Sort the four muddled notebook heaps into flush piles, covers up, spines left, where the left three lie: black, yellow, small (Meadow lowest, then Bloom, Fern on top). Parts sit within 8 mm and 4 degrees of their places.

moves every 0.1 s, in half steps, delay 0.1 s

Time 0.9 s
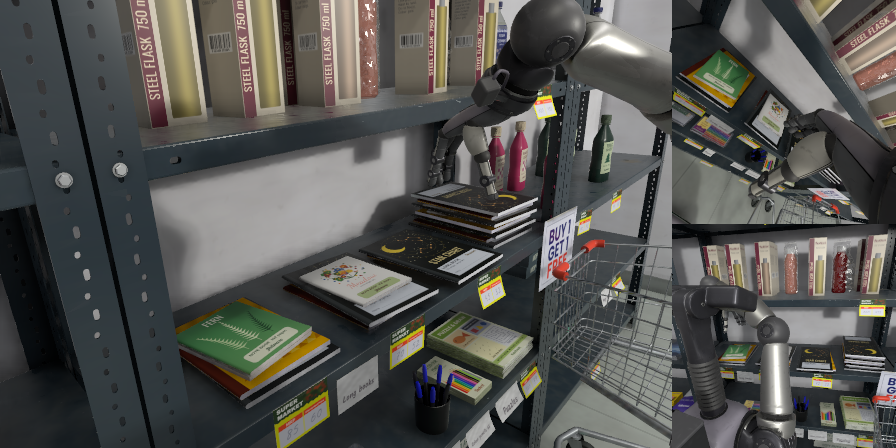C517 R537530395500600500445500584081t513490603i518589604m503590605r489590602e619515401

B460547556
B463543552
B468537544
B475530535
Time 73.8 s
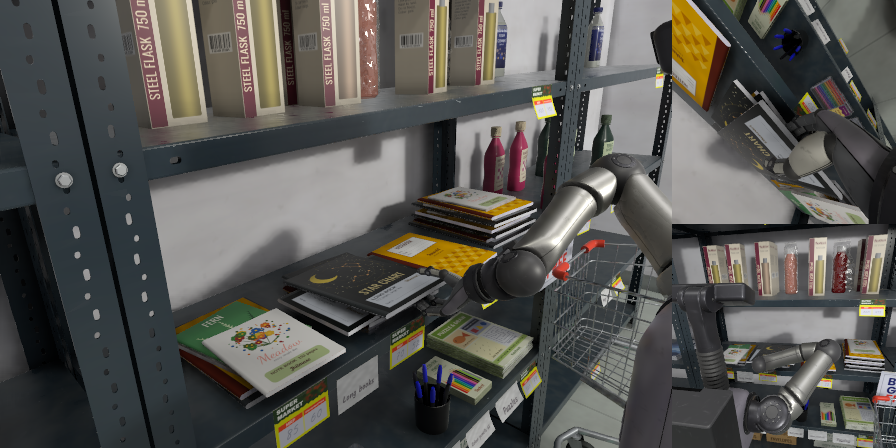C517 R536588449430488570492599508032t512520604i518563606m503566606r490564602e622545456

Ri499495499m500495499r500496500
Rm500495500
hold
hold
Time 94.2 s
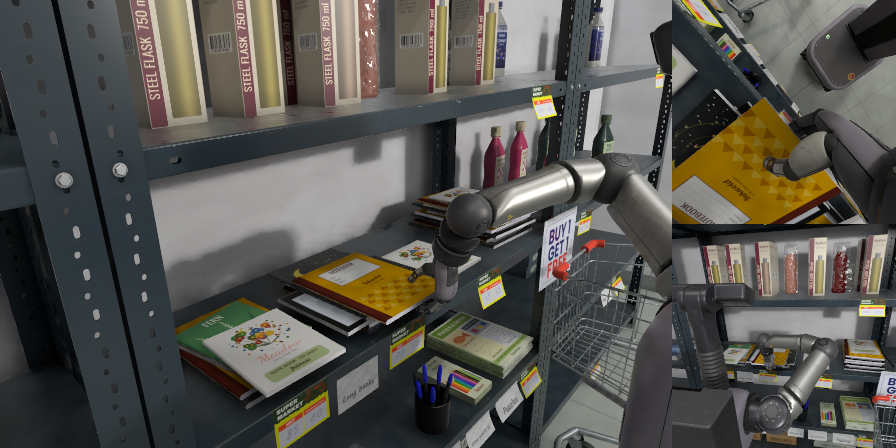C517 R534593451439550561536587465026t513520604i518559605m503558605r489559602e619545455

R515500482r500500499
R522498476r500501499
R528498470e516500504
R530492464502500501500e515496501
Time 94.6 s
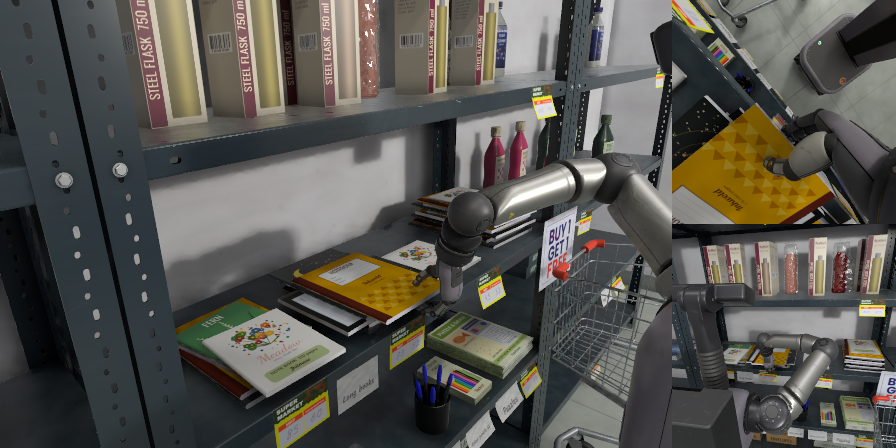C517 R536593449440553560537585462027t513520604i518559605m503559605r489559602e619544455

R527452446510500508500e513476488
R517410425518500515500
R497396422522500521500
R480410435521500523500
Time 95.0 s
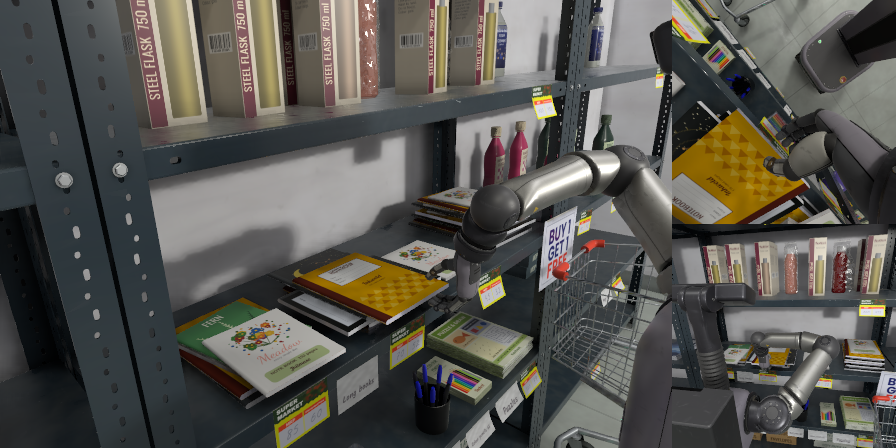C517 R540584439437546563533589468027t513520604i518559605m503559605r489560602e622541453

R478446462515500516500
R485474484
R496492494503500503500
hold
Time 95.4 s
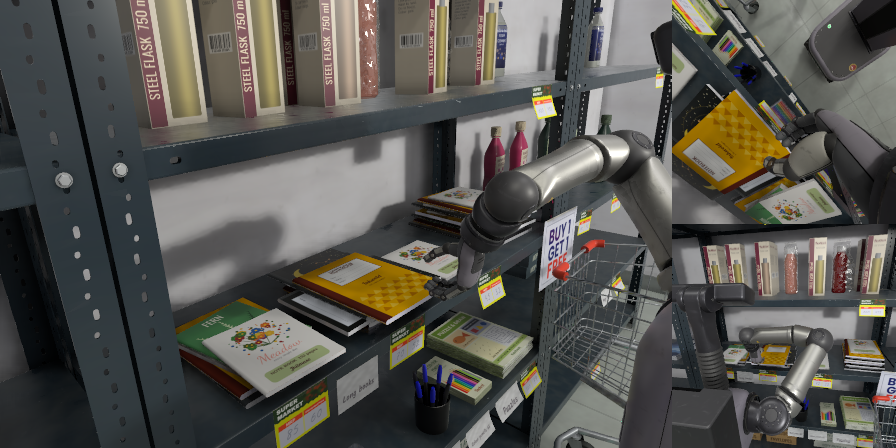C517 R537575432434535566525594476027t513520604i518559605m503559605r489560602e619534448

hold
R472504479497500497500
R440508456494502493500
R403514427491502490500
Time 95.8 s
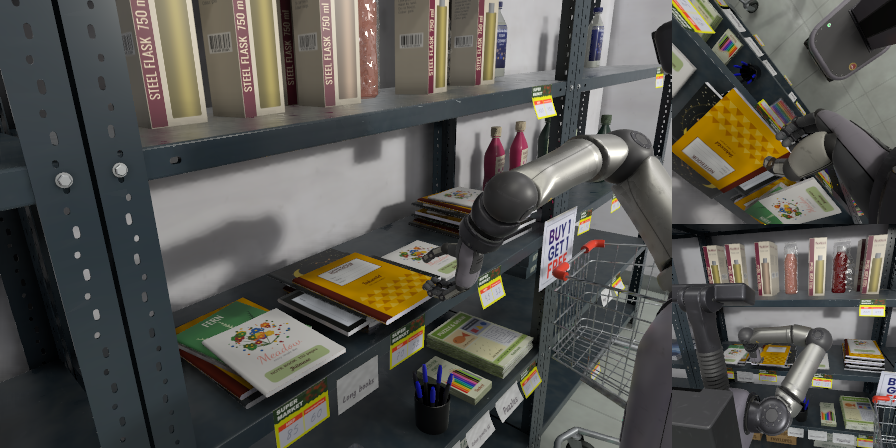C517 R537574432434535566524594476027t513520604i518559605m503559605r489560602e618533448

R382518409489502489500
R370522398489502489500
R367526394487504489500
R370528398488504487500
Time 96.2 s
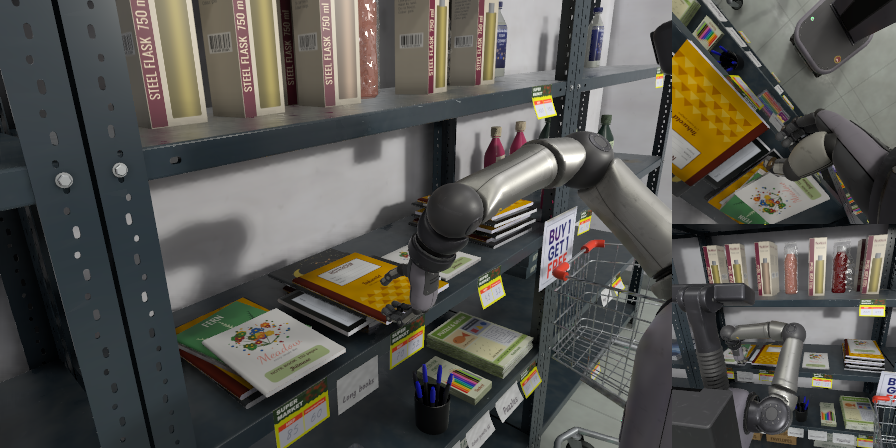C517 R515578416438544565530590469027t513520604i518559605m503559605r489560602e596532437

R381530406489502489500
R405532428492500493500
R434530449493500495500
R463522473
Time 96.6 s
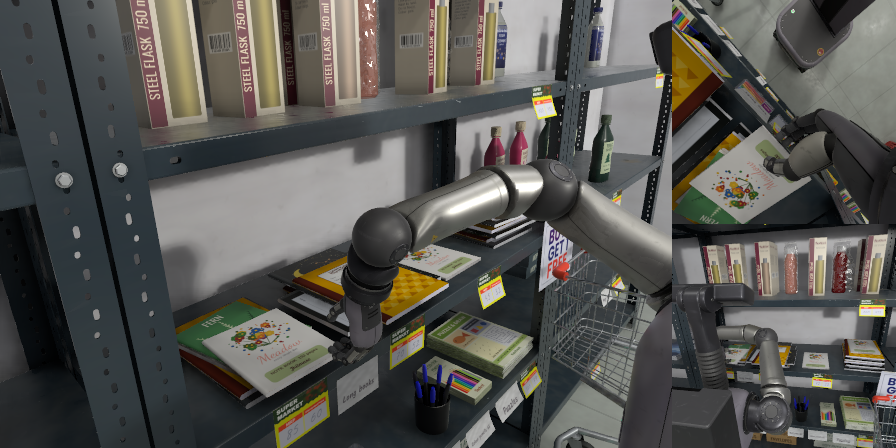C517 R496584401442552563536585462027t513520604i518559605m503559605r489560602e575538420

hold
hold
hold
hold
hold
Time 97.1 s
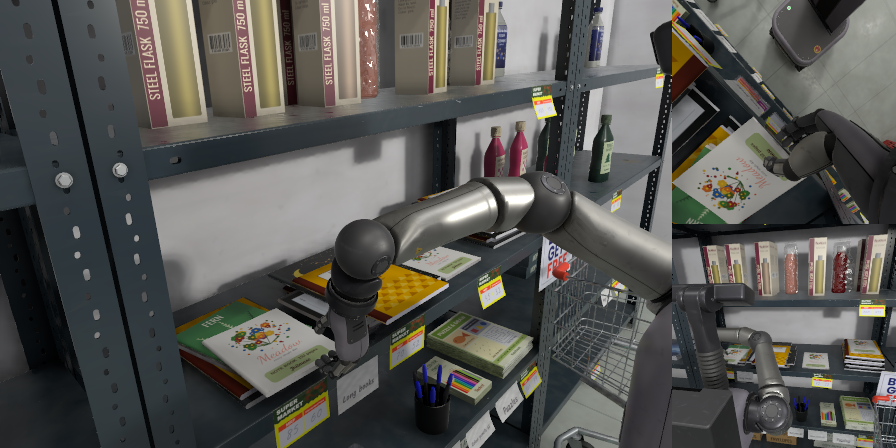C517 R493586399442553562536585461027t513520604i518559605m503559605r489560602e571542415

hold
R501498503
hold
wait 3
R501520498
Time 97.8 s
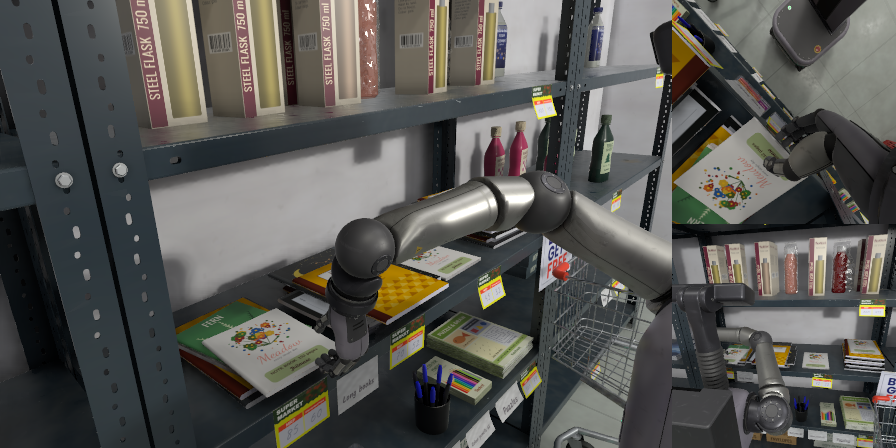C517 R493586400442553562536585461027t513520604i518559605m503559605r489560602e571542415

R498538499
R498552499
R499550502
R500534500
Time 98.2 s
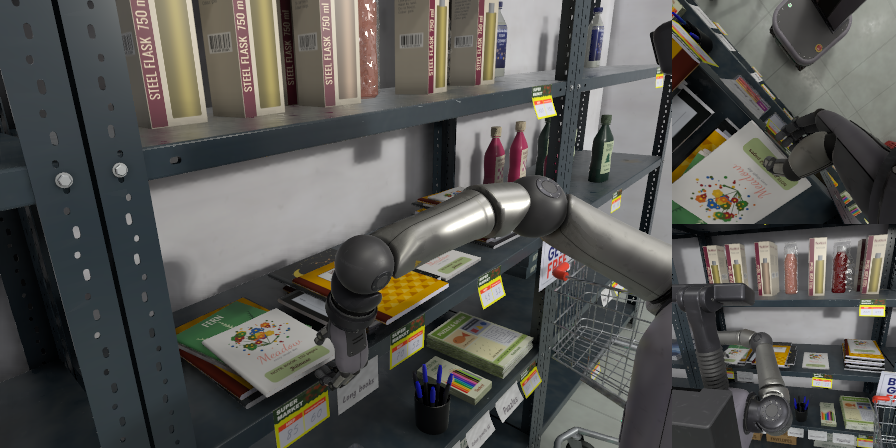C517 R492592400442553562536585461027t513520604i518559605m503559605r489560602e570543416

hold
R500504500
hold
hold
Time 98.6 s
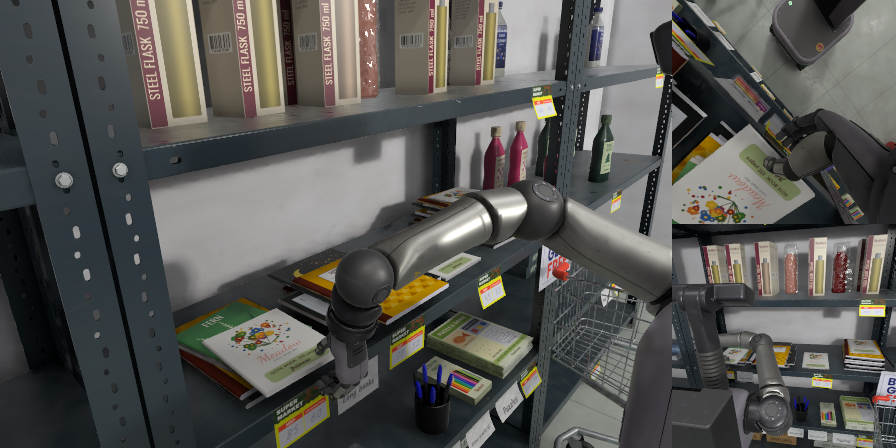C517 R492596400442553562536585461027t513520604i518559605m503559605r489560602e569545417

R493498508
R485498516
R476500525
R472500530
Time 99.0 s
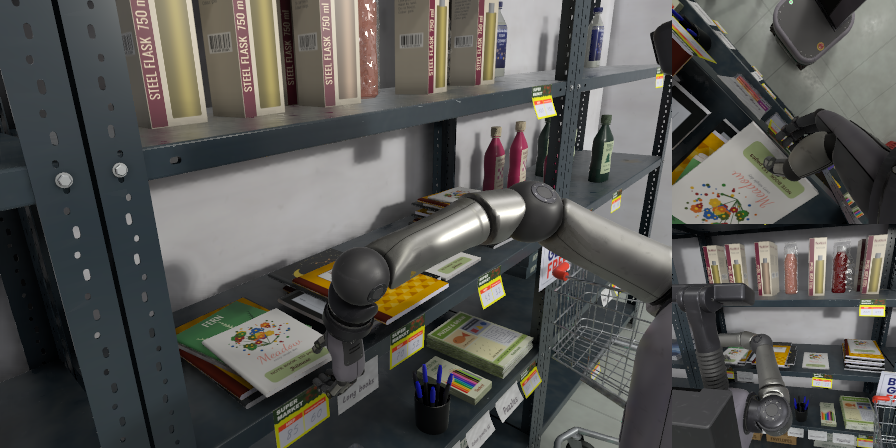C517 R491596402442553562536585461027t513520604i518559605m503559605r489560602e569546417

R474500529
R481498523501500503500
R490492509513500511500
R501484498525500524500
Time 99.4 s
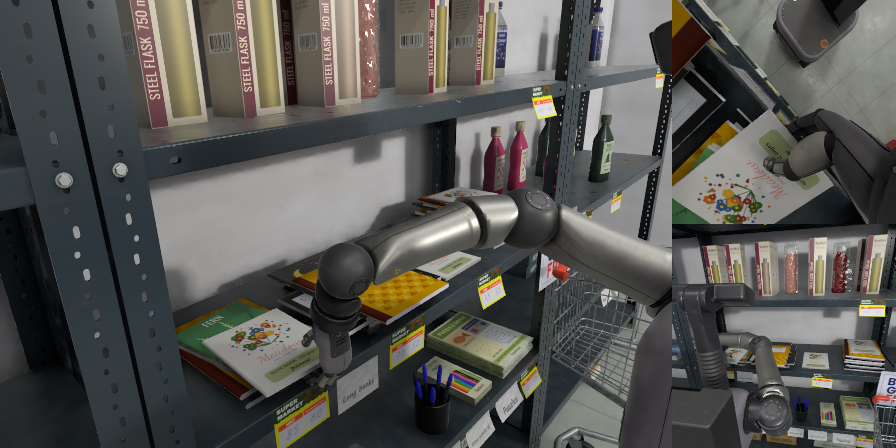C517 R486596406442552562536585462027t513520604i518559605m503559605r489560602e568548416

R508476490541500539500
R511472487552500549500
R511472487550500549500e516454468
R511478489543500540500t500503500m501495499r500496500e507474475
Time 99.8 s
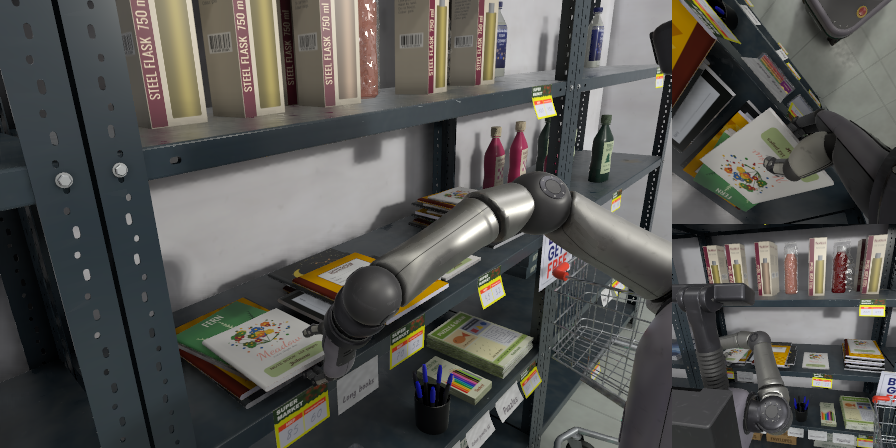C517 R487591406434521572515598484027t513520604i518559605m503560605r489560602e570542414

R507486494527500525500m501494500e502492488
Rt500504500i500501500m500499500r500496500
Ri500501500r500496500
Rt500503500r500496500
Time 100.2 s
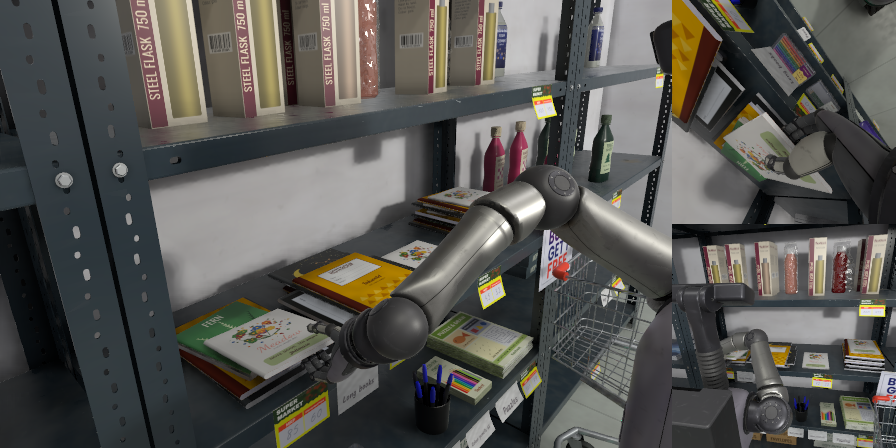C517 R488588405432500574501600500023t513523604i518560605m503557606r489556602e571539411

R501498498r500501500
Rt500503500
hold
Rt499502501
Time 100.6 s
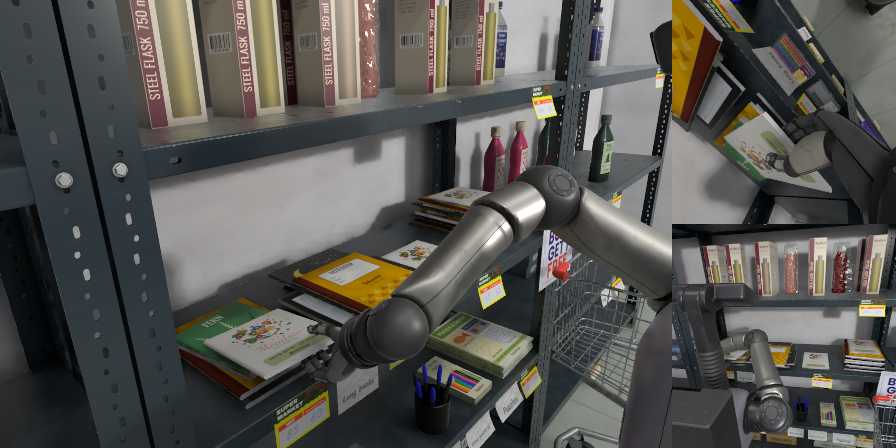C517 R488588405432500574501600500021t513526604i518560605m503558605r489557602e571539411

Rt499502500
Rt500503500
Rt500504500
hold
Rt500503500
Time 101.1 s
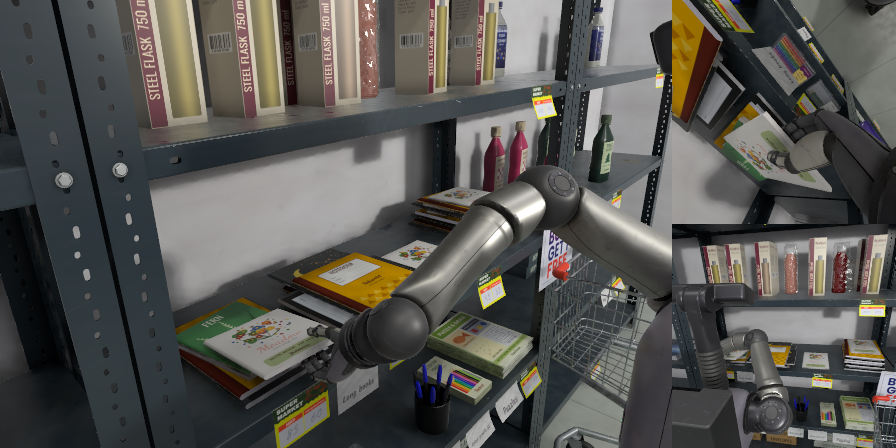C517 R488588405432500574501600500017t513530604i518560605m503558605r489557602e571539411

Rt500504500
Rt500504500
Rt500504500
Rt500502500m500499500
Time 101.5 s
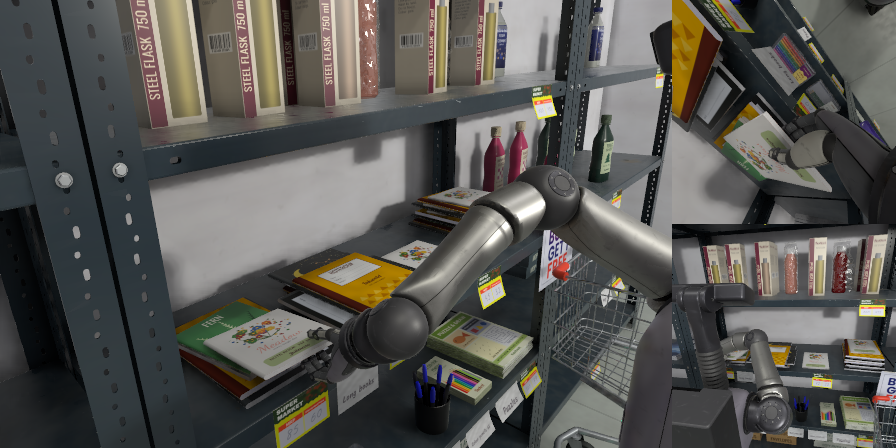C517 R488588405432500574501600500013t513534605i518560605m503558605r489557602e571539411

Rt500504498i500497500m500497499
Rt501511495i500493499m500495499r500498500
Rt502518491i500488497m501493498r500497499
Rt502516492
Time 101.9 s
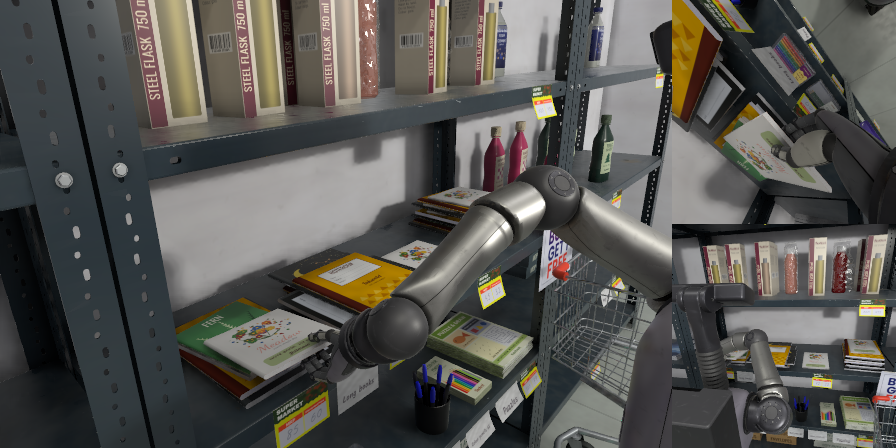C517 R488588405432500574501600500005t513539603i518557605m503557605r489557602e571539411

Ri500490497m500493497r500497499
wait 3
Rm501494498
hold
R501494498501500503500
R503476499507500509500e503496503
R503454497514500514500e505492504
R506436496520500520500e507490503
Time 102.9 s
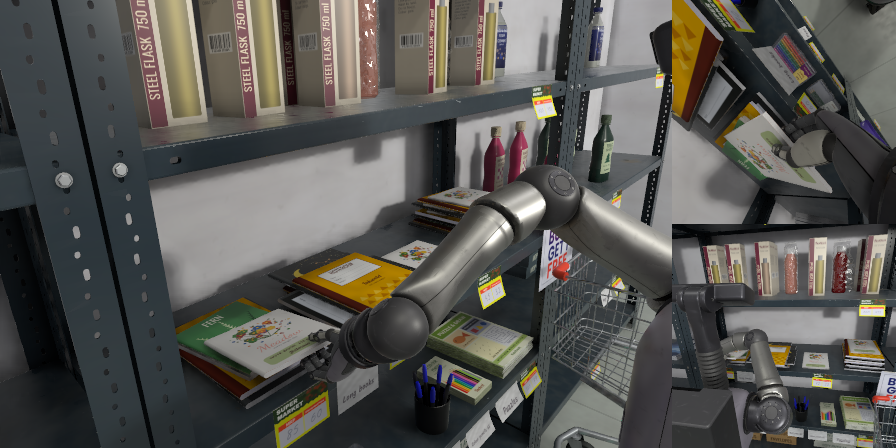C517 R488588405432500574500600500003t513540602i518555605m504556605r489556602e571538411

R504430495522500521500e507494505
R503446497517500517500e504498506
hold
hold
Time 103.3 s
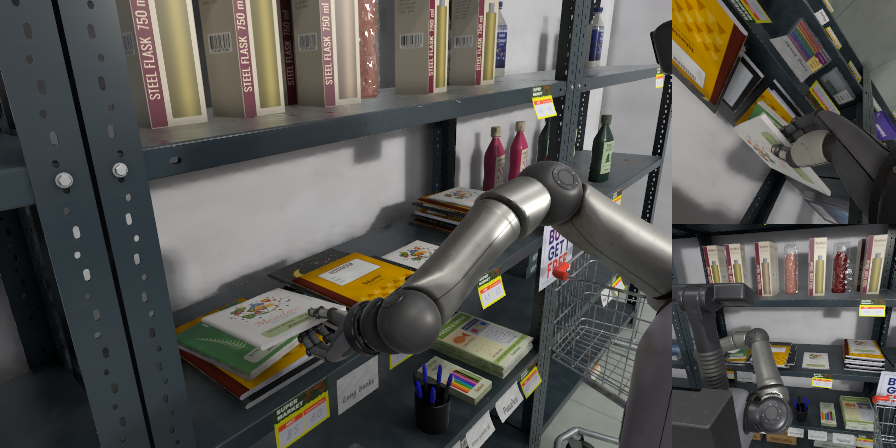C517 R488576404433483572489599512004t513539603i518555604m504556605r489555601e572537411

hold
hold
R518498522
R534498547
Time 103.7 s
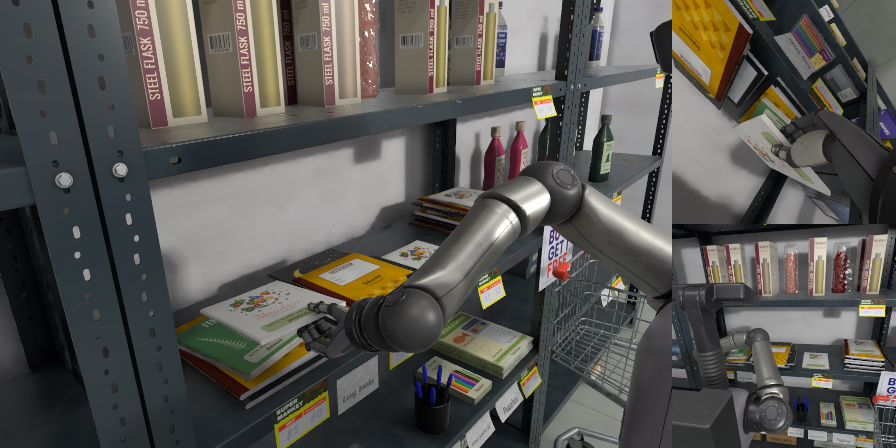C517 R488575404433481572488598514004t513539603i518555604m504556605r489555601e572537412

R553498575501498503500
R566498593
R577498603
R585498611
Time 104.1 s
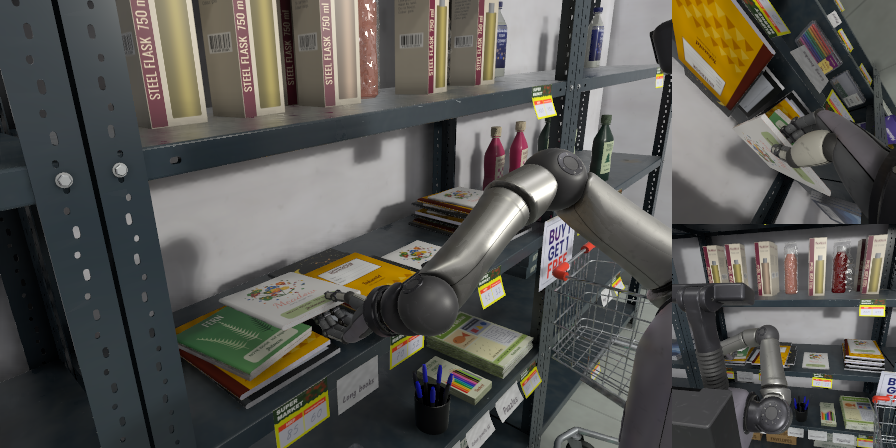C517 R496575414433481571487598514004t513539603i518555604m504556605r489555601e579534421

R591498611500500500500
R595498610
R602498611
R610498612500500500500t502517492i499492498
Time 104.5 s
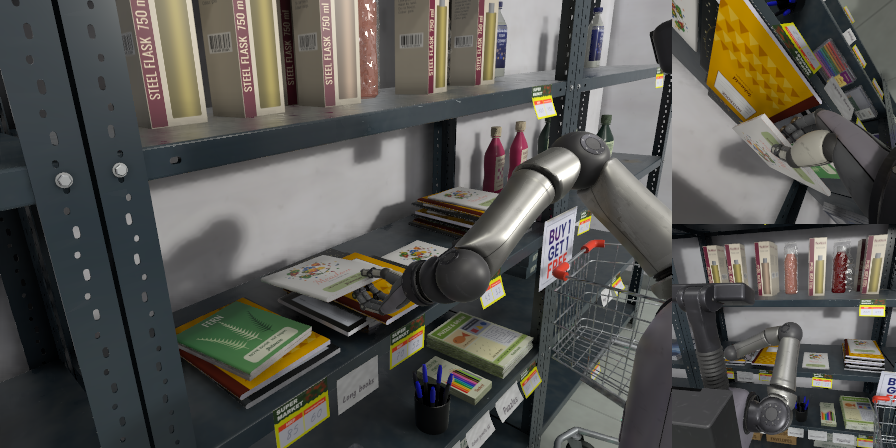C517 R511575433432481571487598514004t513539603i518555604m504556605r489555601e596531437

R617498614
R623498617
R624498613502500501500
R624498608
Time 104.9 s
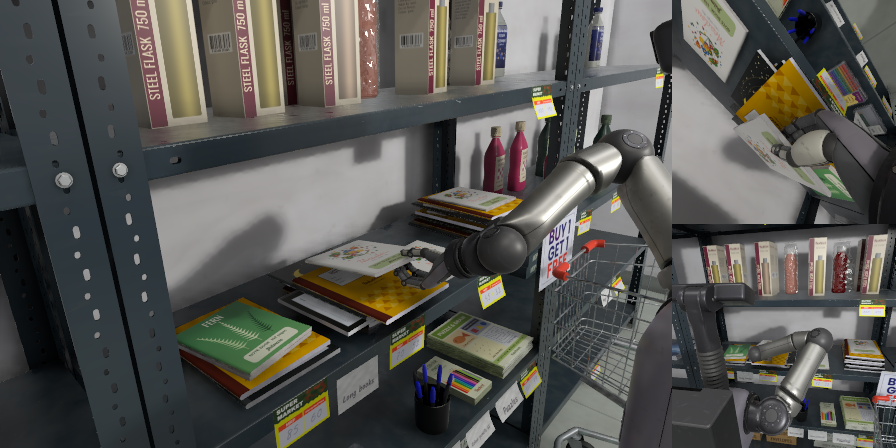C517 R531575453432481571487598514004t513539603i518556605m504556605r489555601e623534449

R624498602500498500500
R625498598
R627498595
R629500589
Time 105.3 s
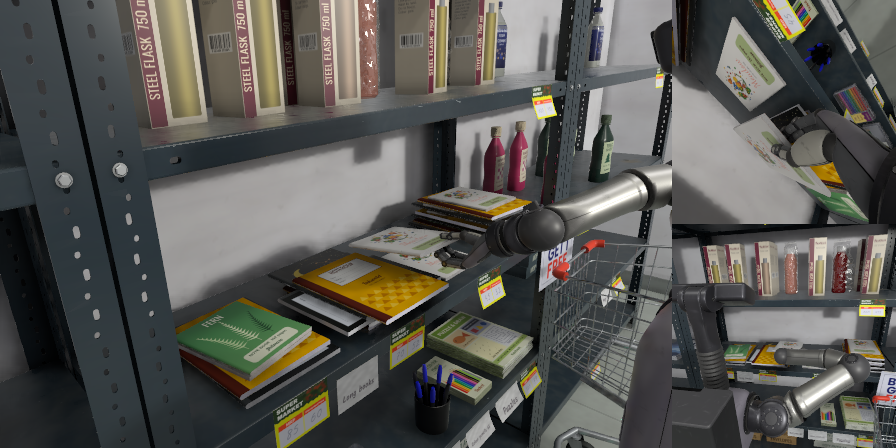C517 R553575472431481570487598514004t513539603i518556605m504556605r489555601e655550452

R624500580501500503500e610698447
R614502571e577670437
R594500557502500501500e550618442
R568502540501500498500
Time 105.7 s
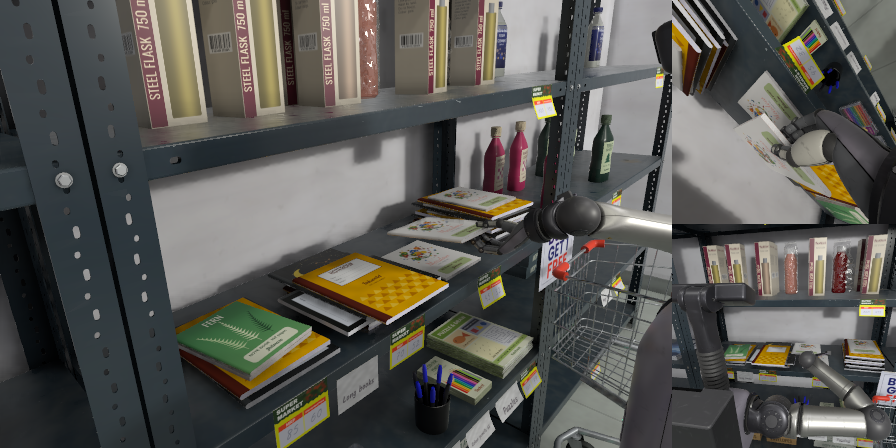C517 R574575486431481569486598513004t513539603i518556605m504556605r489555601e675582444

R537516522498500495500
R513536511493500491500
R500564504486502486500
R497582501483502483500
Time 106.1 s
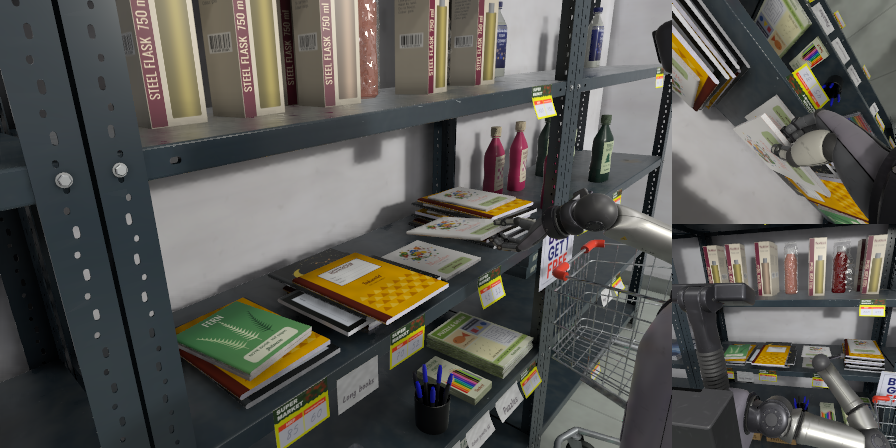C517 R583577491430484569489599512004t513539603i518556605m504556605r489555601e679591439

R496582500483500483500
R496566500486500486500
R497540501491500490500
Rt501513494i500493498m500495499r501499500
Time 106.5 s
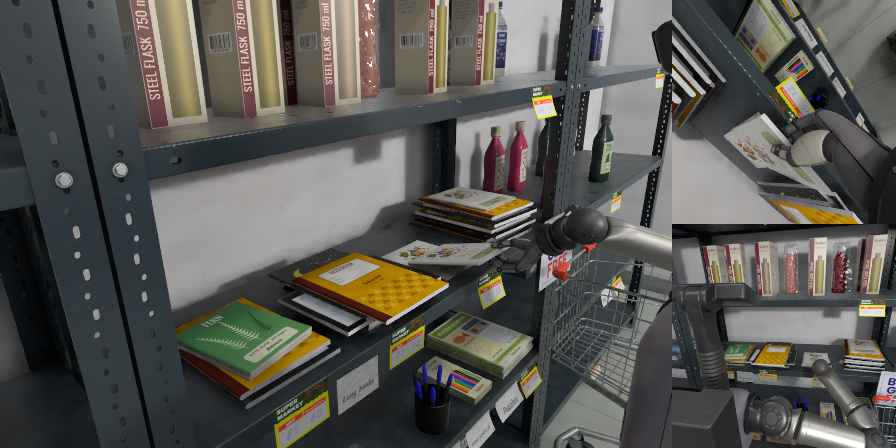C517 R583590492429496571497600503004t513539603i518556605m504556605r489555601e679590439

Rt500504498i500498499m500498499r500499500
Rt500499500i500501500m500501500r500501500
Rt500497500i500502500m500502500r500502500
Rt500496500i500503500m500503500r500503500
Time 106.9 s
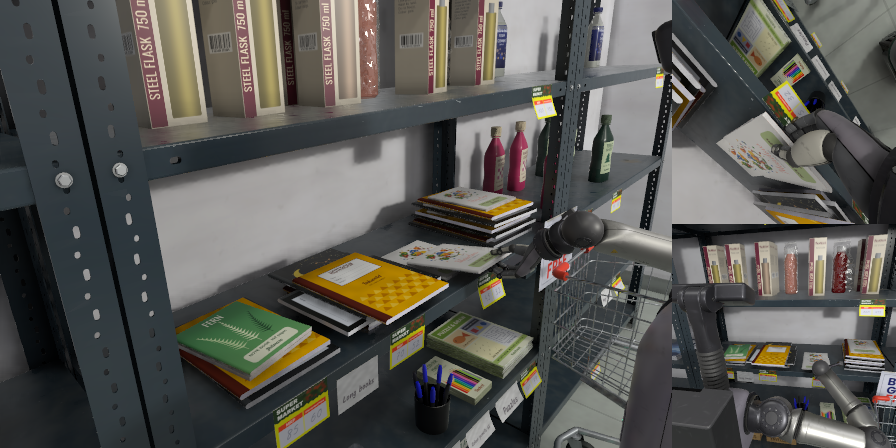C517 R583594492429501571501600500005t513539603i518556605m504556605r489556602e679590439

Rt500495500i500504500m500504500r500504500
Rt500485501i500508500m500507500r500506500
Rt500486501m500507500
Rt500488501m500503500r500503500
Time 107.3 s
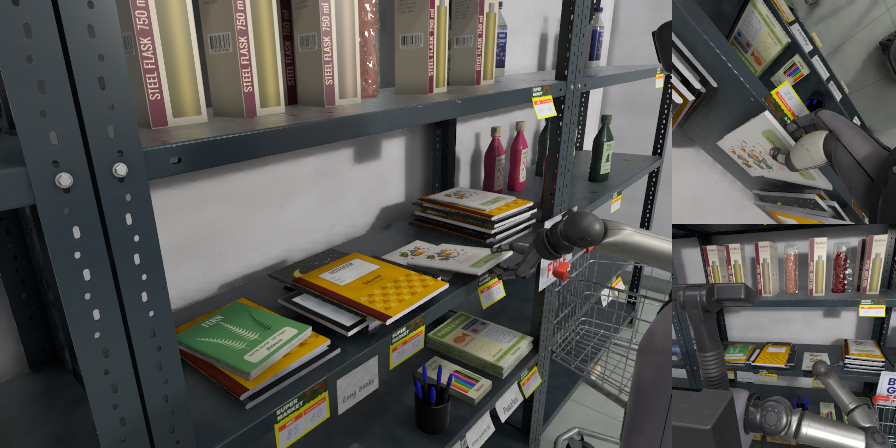C517 R583594492429500571500600500017t513532603i518562605m504562605r489561602e679590439

Ri500500501r500502500
Rt500497500i500497500
Rt500498500i500494500
R496500499498500499500m500499500
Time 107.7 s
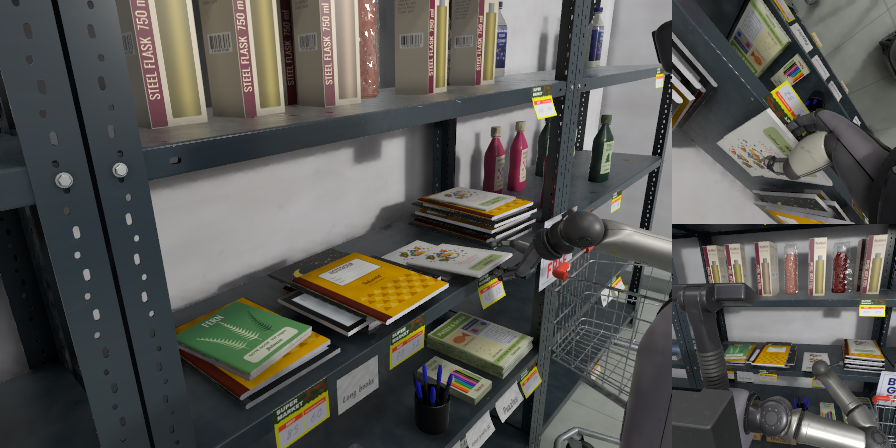C517 R583594492429500571500600500032t513521604i518565605m504565605r489565602e679590439

R496504499494500493500i500495500m500499500r500497500
R496508500487500484500i500496500m500497500r500495500
R494512504474500473500m500495500r500495500
R491516507465500463500i500497500m500495500
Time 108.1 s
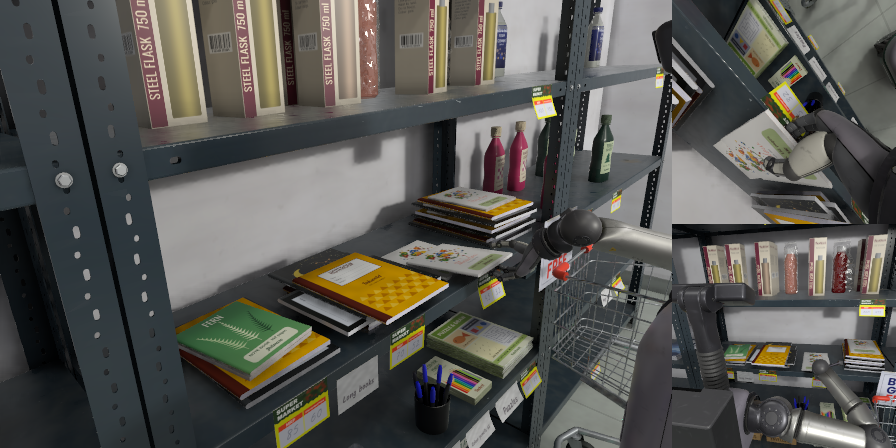C517 R583595492429503571502600498030t513520604i518561605m504564605r489564602e678588440

R489520507459500457500
R489520507457500456500
R492516505463500463500
R494512504472500472500
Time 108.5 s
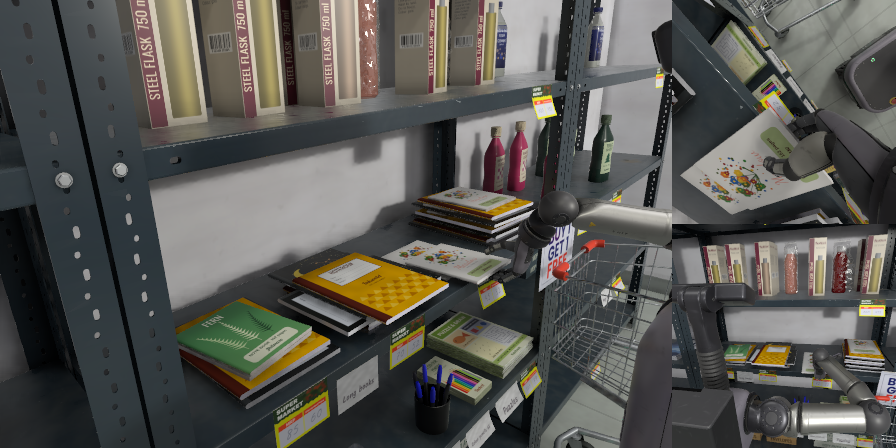C517 R581599493434537566526593474027t513520604i518559605m504559605r489560602e671573448

R501506498485500484500i499500500
R508502490i500501500
R518500479i500501500
R523498472
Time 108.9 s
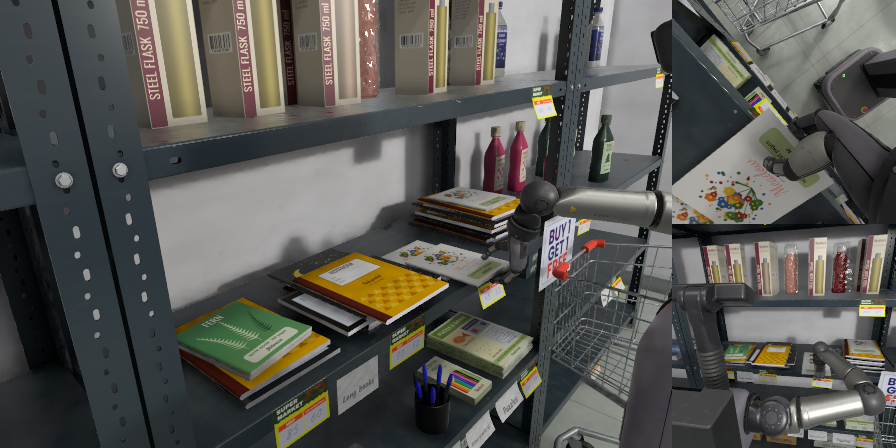C517 R581601494440552560537585463026t513520604i517558605m504559605r489560602e666566451

R525498473
R521498478
R514500486
hold
